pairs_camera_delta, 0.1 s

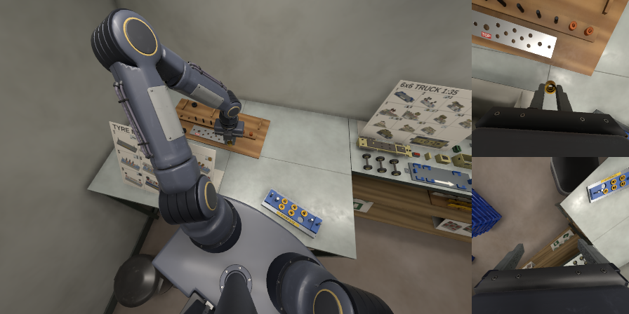R 558 210 361, 1 47 88, -62 -69 37, 110. L -26 -67 793, -1 47 88, 99 12 -6, 22. Base. Head 35 61. Camera 1576, 0 -48 -88

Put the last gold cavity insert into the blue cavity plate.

R: position x=+0 y=+0 z=+0 | L: position x=+41 y=+33 z=-18 rotation rx=-0.1 ry=+3.3 rz=+5.1 grip=-22 | base forward=+0 left=+0 turn_left=+0.0 | head pan=-0.1 tilt=-0.1
